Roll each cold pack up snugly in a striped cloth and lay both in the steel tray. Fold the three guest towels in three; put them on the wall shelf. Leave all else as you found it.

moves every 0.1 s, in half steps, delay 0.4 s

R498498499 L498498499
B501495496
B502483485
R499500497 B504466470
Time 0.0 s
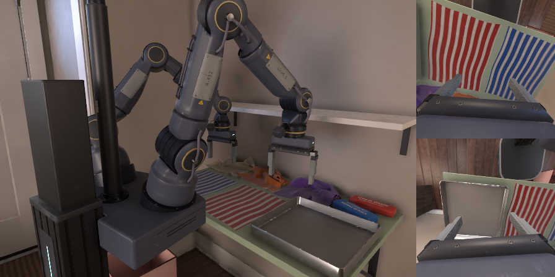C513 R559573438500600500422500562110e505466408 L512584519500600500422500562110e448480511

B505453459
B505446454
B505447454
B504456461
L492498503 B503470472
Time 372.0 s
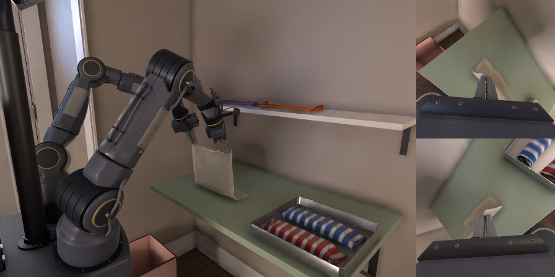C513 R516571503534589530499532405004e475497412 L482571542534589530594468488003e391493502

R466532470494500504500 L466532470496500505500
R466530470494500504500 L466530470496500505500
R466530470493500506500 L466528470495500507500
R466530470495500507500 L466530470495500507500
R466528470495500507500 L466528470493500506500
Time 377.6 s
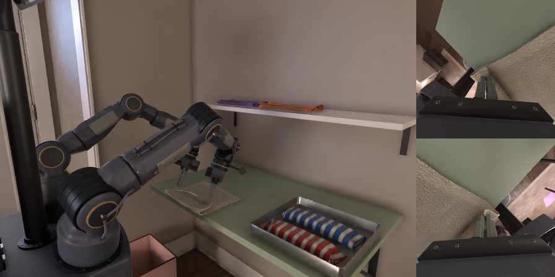C513 R497615484464588469499466406004e493529435 L464615524463588469593534487003e419527517

hold
hold
R498500499499500502520 L498500499500500500522
hold
hold
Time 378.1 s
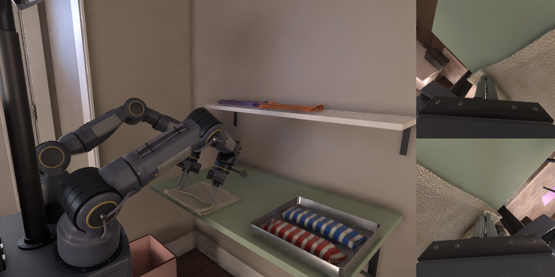C513 R498617485463587467500465406004e493534437 L465617525462587467593535487003e422531518

R499498497
hold
hold
L499498497
hold
hold
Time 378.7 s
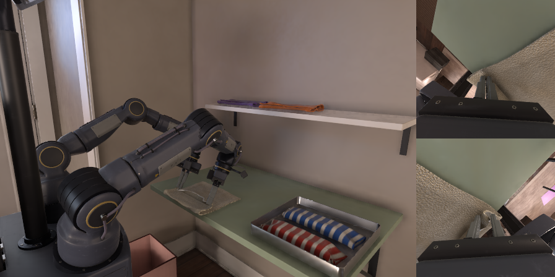C513 R498617485462586467500465407024e493534437 L465617525462587467593535487006e422531518

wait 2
R502500501501500498500 L501498503501500498500
R507500505503500497500 L504500506
R515500512504500495500 L508502512504500495500
R523502517505500493500 L513504516507500494500
R527504519507500492500 L518502522507500492500
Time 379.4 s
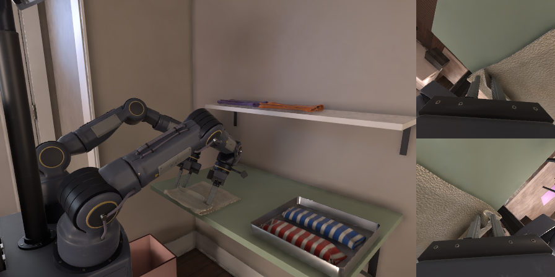C513 R498617485462586467500464407024e493534437 L465617525462587467593536487025e422531518

R529502519507500492503 L521502523507500492503
R527500519508504490500 L519500522509496493500
R523500519507510488504 L520498520512490492504
R521496517506518485500 L517496517514482492500
R520494516504524484500 L518494515514476492505
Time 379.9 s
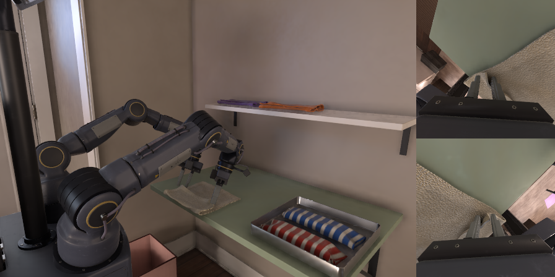C513 R502618489466589470498468405024e493536439 L468618529466589471594532488025e422533518

R518492515504526484500 L516492515515474495500
R516490515504528484503 L516490515515474493500
R515490512504526484500 L515490512515474493500
R515490510504526482500 L515490512515472493503
R515490510504526482500 L515490512515472495500
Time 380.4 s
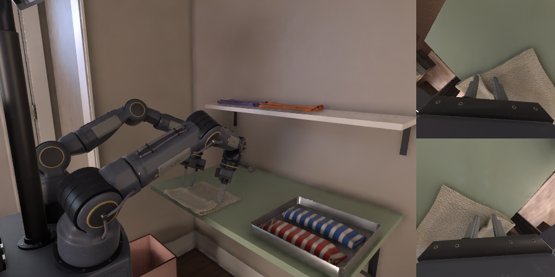C513 R509618493473594478484474405028e493536439 L474618534475594476596526502030e422532518

R515488510504526484503 L512490513515474495500
R514492509503528486500 L512492513515474495500
R514494509505528487500 L512494513513474494500
R512496509504528491500 L513496511510472495500
R512496507502530494500 L513496511508470497503
